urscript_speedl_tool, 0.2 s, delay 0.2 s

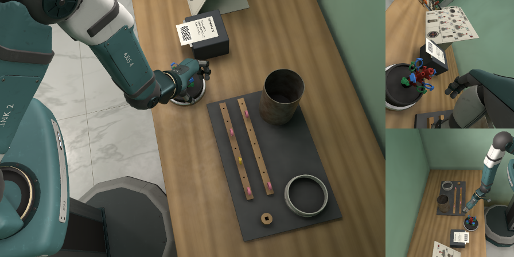R -52 822 433, 32 95 -2, 46 -14 88, 58, tips 15 6 125, 24 78 125, 7 81 125. Base. Camera 945, -8 93 36, 100 8 0

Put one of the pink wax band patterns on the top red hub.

speedl(in_tool([-0.136, -0.034, 0.080, 0.13, 0.23, 0.72]), a=5)
rq_move(177)
set_thumb([0.000, 0.038, 0.000])
set_index([0.000, -0.003, 0.000])
set_middle([0.000, -0.003, 0.000])
set_base([0.000, 0.000, 0.00])
